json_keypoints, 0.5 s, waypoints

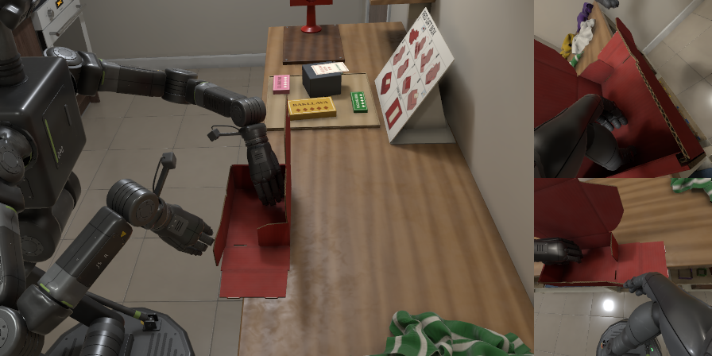R 360 -172 986, -22 75 -63, 85 -18 -50, 96, tips 15 -12 123, 21 106 124, 4 106 125, -12 107 122, -28 104 102. L 532 54 879, 21 9 -97, -11 99 7, 37, tips 15 -20 124, 20 -70 124, 3 -73 126, -12 -74 122, -28 -76 109. Base. Camera 581 -1081 1746, -3 81 -58, 100 0 -5
{"right": {"points": [386.0, -261.2, 1061.1, 311.0, -161.2, 1014.9, 409.1, -181.9, 956.5], "thumb": [15.1, -11.8, 123.1], "index": [20.9, 105.8, 124.1], "middle": [3.5, 105.8, 125.4], "ring": [-12.2, 106.6, 121.7], "little": [-27.7, 103.9, 102.5]}, "left": {"points": [507.5, 42.9, 996.3, 529.2, 82.1, 881.4, 535.3, 25.8, 877.4], "thumb": [14.5, -20.1, 124.1], "index": [20.3, -70.3, 123.9], "middle": [3.4, -73.4, 125.7], "ring": [-12.1, -74.2, 121.5], "little": [-27.9, -76.0, 109.3]}, "base": [0.0, 0.0, 0.000]}

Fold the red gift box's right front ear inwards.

{"right": {"points": [367.1, -270.0, 1005.5, 305.4, -155.7, 975.5, 396.2, -183.1, 908.8], "thumb": [15.1, -11.9, 123.3], "index": [20.9, 106.0, 124.4], "middle": [3.6, 106.0, 125.4], "ring": [-12.1, 106.3, 121.7], "little": [-27.7, 104.1, 102.5]}, "left": {"points": [506.5, 44.1, 982.9, 527.3, 86.6, 868.6, 533.7, 27.0, 863.4], "thumb": [14.7, -19.8, 124.1], "index": [22.0, -76.8, 126.3], "middle": [3.4, -73.5, 125.7], "ring": [-12.1, -73.9, 121.5], "little": [-28.0, -76.1, 109.3]}, "base": [0.0, 0.1, 0.000]}
